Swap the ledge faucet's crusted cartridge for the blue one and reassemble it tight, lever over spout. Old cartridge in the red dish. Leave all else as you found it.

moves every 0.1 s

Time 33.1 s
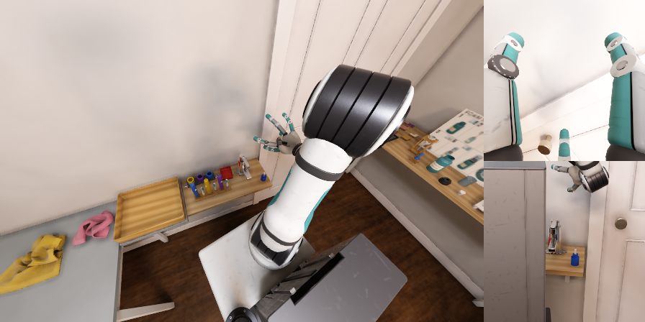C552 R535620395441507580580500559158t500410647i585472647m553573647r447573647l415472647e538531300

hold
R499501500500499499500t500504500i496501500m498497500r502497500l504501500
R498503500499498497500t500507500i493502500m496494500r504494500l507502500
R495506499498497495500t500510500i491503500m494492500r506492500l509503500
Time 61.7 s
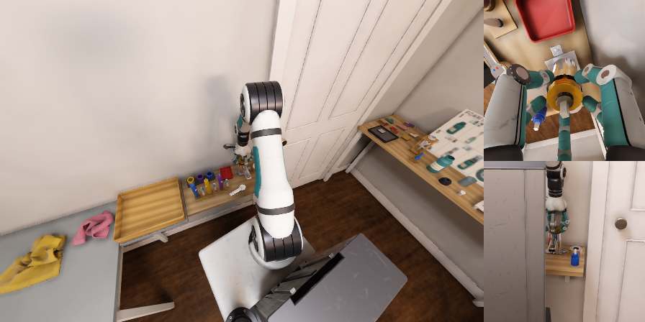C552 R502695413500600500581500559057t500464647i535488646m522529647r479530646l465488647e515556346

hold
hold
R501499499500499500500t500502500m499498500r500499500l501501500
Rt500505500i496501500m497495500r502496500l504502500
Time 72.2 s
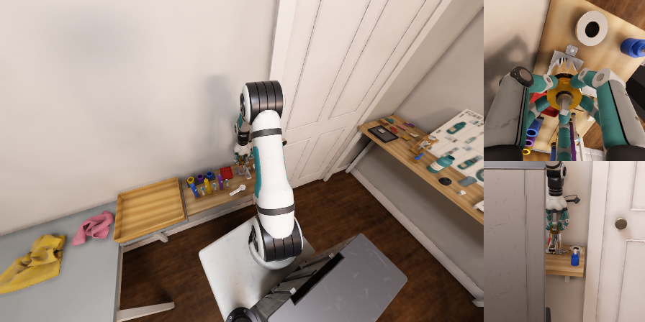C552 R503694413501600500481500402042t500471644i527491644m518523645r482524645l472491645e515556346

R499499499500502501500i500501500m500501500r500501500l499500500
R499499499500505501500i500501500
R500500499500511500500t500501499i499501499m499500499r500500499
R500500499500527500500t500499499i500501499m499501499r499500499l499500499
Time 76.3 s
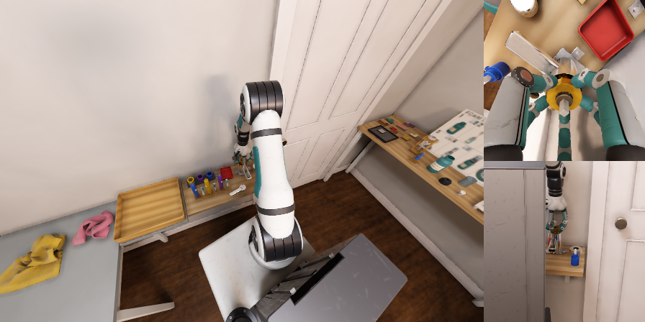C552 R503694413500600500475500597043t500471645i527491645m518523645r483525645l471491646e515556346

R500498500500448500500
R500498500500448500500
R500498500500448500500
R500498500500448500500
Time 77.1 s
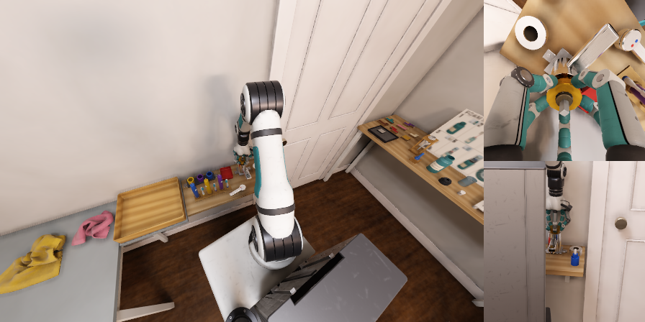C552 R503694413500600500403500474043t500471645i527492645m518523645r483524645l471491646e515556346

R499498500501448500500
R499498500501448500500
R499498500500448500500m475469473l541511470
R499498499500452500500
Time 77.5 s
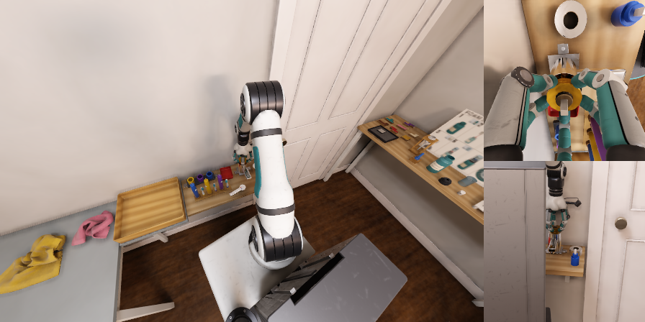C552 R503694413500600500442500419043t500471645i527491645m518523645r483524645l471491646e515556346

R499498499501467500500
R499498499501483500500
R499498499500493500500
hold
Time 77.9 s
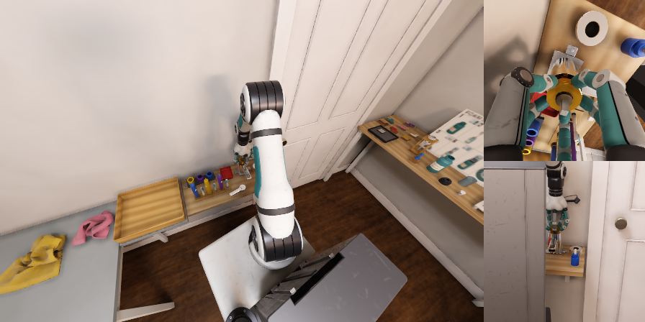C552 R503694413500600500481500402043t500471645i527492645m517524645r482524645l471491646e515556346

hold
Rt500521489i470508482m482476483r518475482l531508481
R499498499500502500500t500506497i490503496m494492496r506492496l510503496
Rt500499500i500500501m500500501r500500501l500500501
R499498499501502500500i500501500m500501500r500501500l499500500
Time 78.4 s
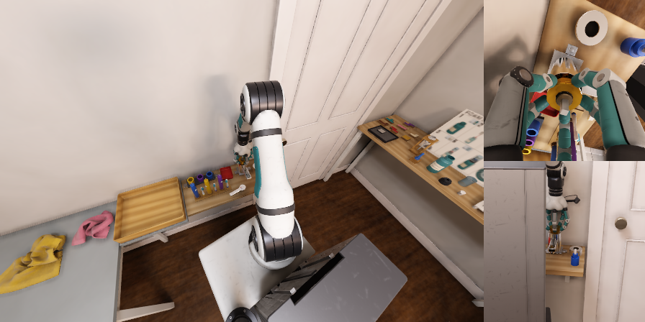C552 R503694413500600500481500402044t500470645i528491646m518524645r482525645l471491646e515556346

R500499499501505500500i500500499
R500499499500512500500t500500499i500500499m499500499r499500499l500500499
R500499499500528500500t500497499i502500499m500502499r498501499l498499499
R500499499500543501500r498502499l497499499
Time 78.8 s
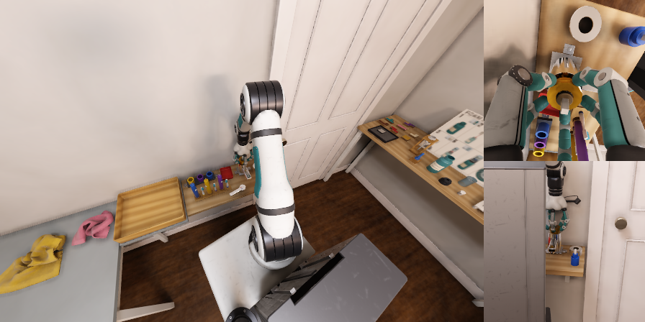C552 R503694413500600500459501409049t500468645i531490646m520526646r481527645l469490646e515556346

R500499499500550501500t500498500m500502499l498499500
R500499499500552500500r499501500
R500500499500552500500t500501501
R500500499500552500500m500500501
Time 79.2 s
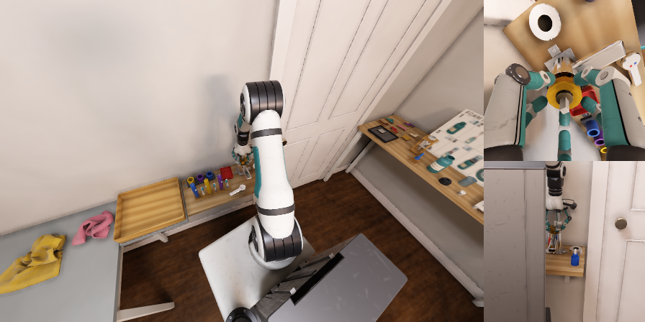C552 R502694413500600500407500463052t500466645i532490646m519528645r480528645l467489646e515556346

R501499499500552500500t500501500
R501499499500552500500
R501499499500552500500m500499500
R500499499500551500500
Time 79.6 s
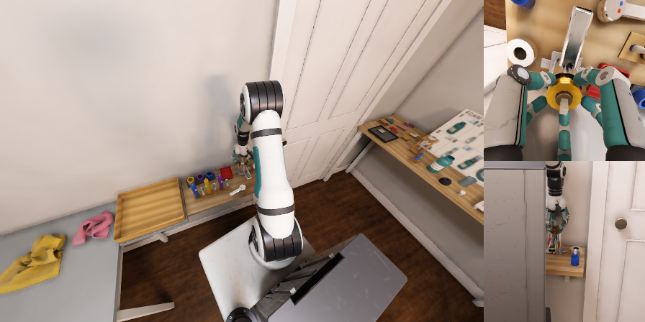C552 R503694413500600500405500531052t500467645i532490646m520528646r480528645l467489646e515556346

R500499500500551501500t500498500i502499500m501501500r500500501l499500500
R501499500500552501500t500498501i502499501r500501501
R501499499500552500500t500498501
R500499499500552500500t500498501i502499501m501501501r499501501
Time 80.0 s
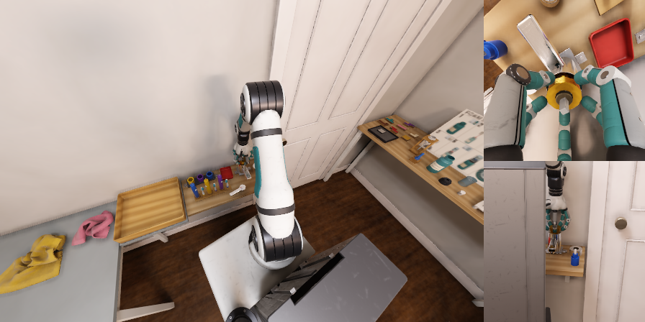C552 R503694413500600500464500593054t500465646i534490646m520528646r479529646l466489646e515556346

R500499499500552500500m501501501l499499501
R501499499500552500500
R501499499500551500500t500499500m501501500
R501499499500551500500
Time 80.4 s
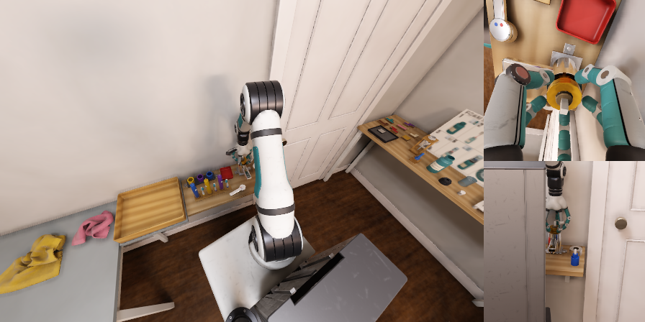C552 R503694413500600500531500595057t500464646i535489647m521529647r478530647l465488647e515556346

R500499499501548500500
R500499499501533500500
R500499499500517500500
R501499500500507500500
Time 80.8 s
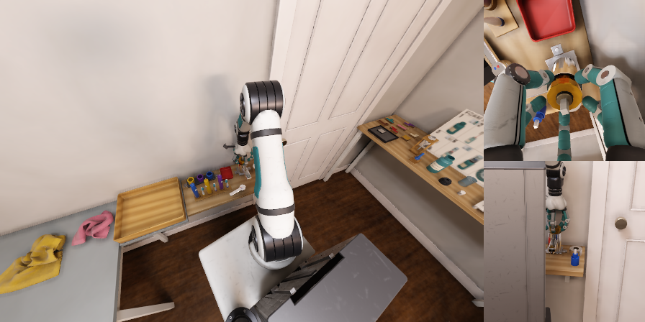C552 R502694413500600500580499560058t500463646i535489647m522530647r478530647l465488647e515556346

hold
hold
Rl501501500
Rt500503501i496501500m498497500r502497500l504502500
R500499498500499501500t500504501i495501500m497496500r503496500l506502500
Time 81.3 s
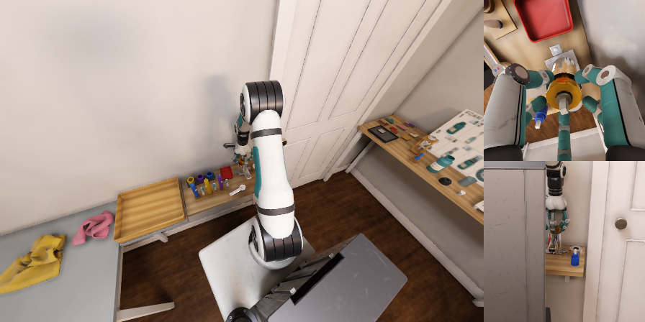C552 R503694414501600500581499559057t500464646i534489647m522530647r479529647l466489647e515556346

Rt500504500r503496500
R501499499500498500500t500505500i496501500m497496500r503496500l504501500
R501500499500495500500t500505498i494502498m496495498r504494498l507502497
R500500499500489500500t500516493i479507490m487482490r513482490l522507489
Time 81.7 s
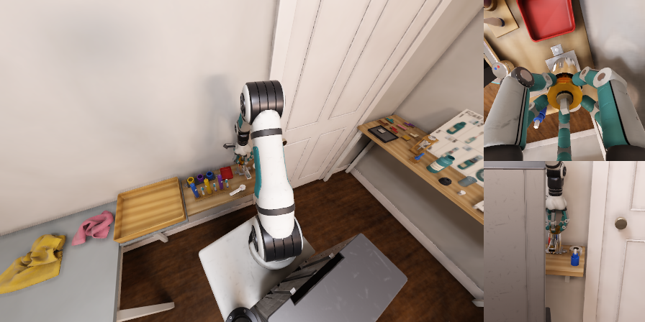C552 R503694413500600500579500561048t500469647i531490647m519526647r481526647l470490647e515556346

R500499499500473500500t500522488i469510482m481474482r519474482l531511481
R500499499500457500500t500520490i471509483m483475483r518476483l529511483
R500498500500450500500t500521489i469510481m482473481r520474481l531512481
R500498500500448500500t500523488i467510479m481470479r522472478l533514478
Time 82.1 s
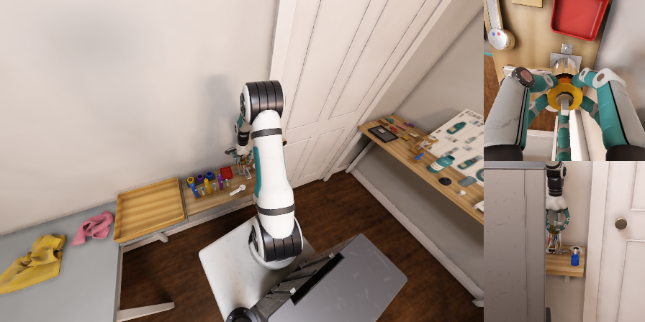C552 R502694413500600500542500591044t500471645i528491646m517526646r481524646l473490646e515556346

R500498500500448500500t500524487i466511478m481469478r523471477l534514477
R500498500501448500500l533515477
R500498500501448500500
R499498500500448500500
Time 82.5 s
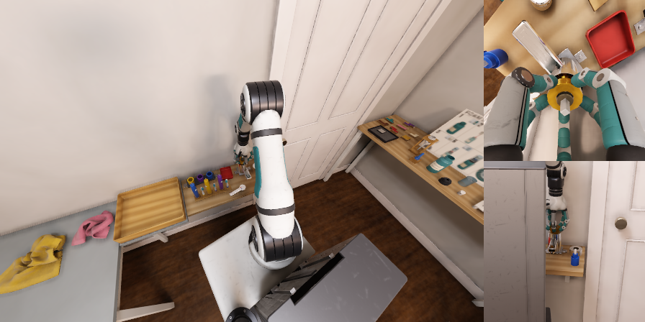C552 R503694413500600500456500590043t500472645i528491645m517525645r482524646l473490646e515556346

R499498499500448500500
R499498499500448500500
R499498499501448500500
R499498499501448500500
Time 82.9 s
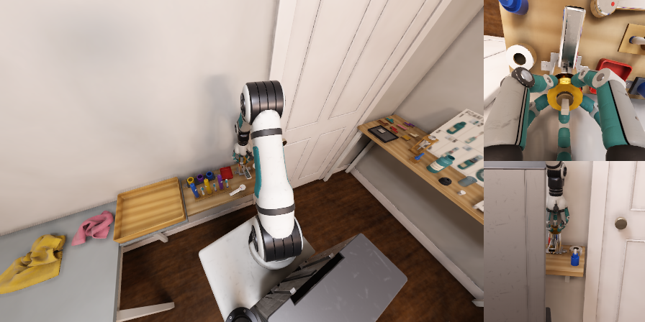C552 R503694413500600500405500532043t500471645i528490645m517525645r482524646l473490646e515556345

R499498499500448500500
R499498498500448500500l532516477
R499498498500448500500
R499498498500449500500
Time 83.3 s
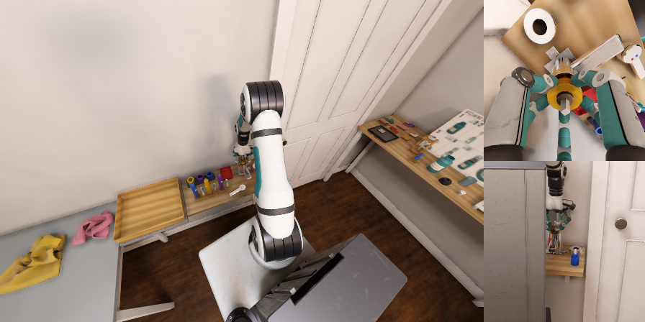C552 R503694413500600500410500456043t500471645i528490646m518525645r482524646l473490646e515556345

R499498498500449500500
R499498498500448500500
R500498497500451500500i466513478
R500498497500467500500
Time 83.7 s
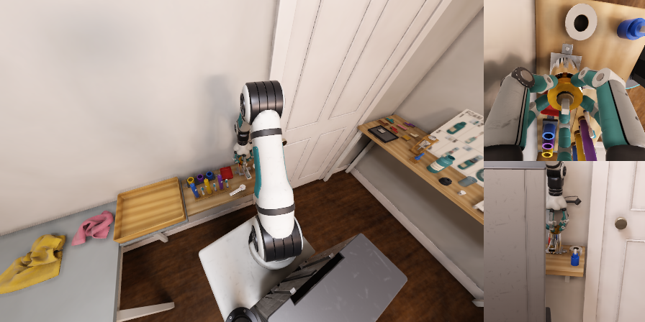C552 R503694413501600500466500406043t500472645i528490646m518525645r483524646l473490645e515556345

R500498497500483501500
R500498498500493501500i466514477m479469477l532516478
R500497498r521470477
R500496498t500524486i466515476
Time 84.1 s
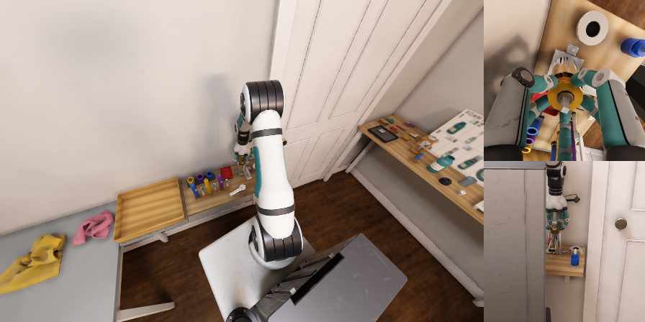C552 R502693413500600500482500402043t500472645i528489646m519524646r484525645l473491645e515555345

R500496498
hold
hold
R501498498t500524486i465516475m477468475r521468475l533515477
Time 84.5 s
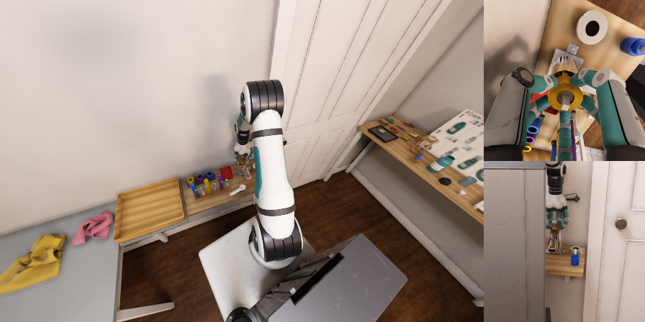C552 R502692413500600500481500402043t500472645i528490646m519525646r484525645l473491645e515555345

R501494498
R501487498
R501478499
R501472500t500525486i464516474m477467474r521467474l534515476
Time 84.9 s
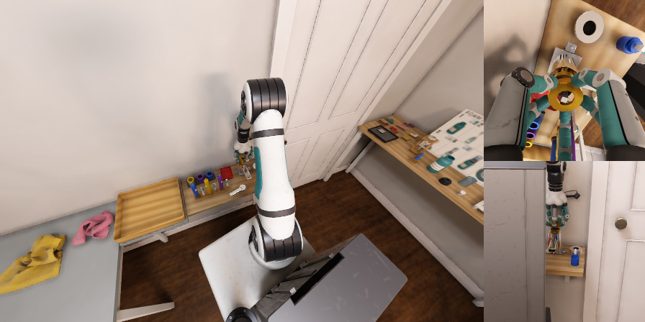C552 R503687413500600500481500402043t500472645i528490646m519525646r483525645l473491645e516552342

R504475500500504500500
R509482501500510500500
R518490503500520500500
R526497505500530500500
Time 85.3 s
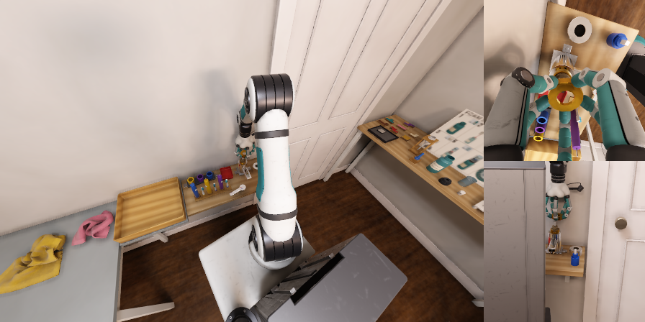C552 R507679414500600500465500406043t500472645i528491645m518525646r483525645l473491645e518549339

R531506506500535500500
R532516506500537500500
R530527505500535500500t500524487i465517474l533515477
R526535504500530500500
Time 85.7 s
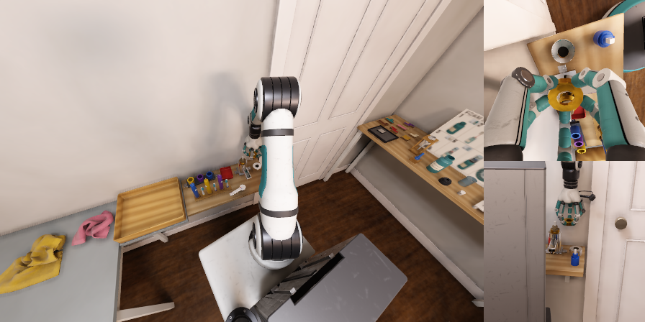C552 R520686417500600500422500438043t500472645i528491645m518525646r483525645l473491645e523553344

R520543503500523500500r521468475
R515546503500517499500
R509540501501510499500
R505530500501505500500
